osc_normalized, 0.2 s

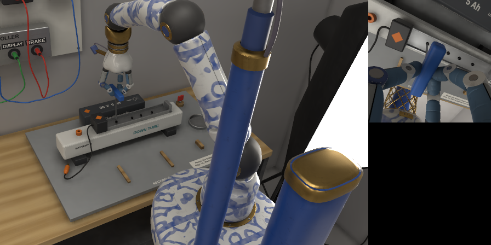R 533 105 1054, 2 -2 -100, -2 -100 2, 9, tips 0 -18 145, 6 8 142, -3 8 141. Base. Camera -475 548 1797, 65 -46 -61, -50 -86 11

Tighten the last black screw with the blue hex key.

[0.011, 0.001, 0.018, -0.002, 0.001, 0.701, 0.50, 0.000, 0.000, 0.000, 0.000, 0.000, 0.000, 0.000, 0.000, 0.000, 0.000, 0.000, 0.000]
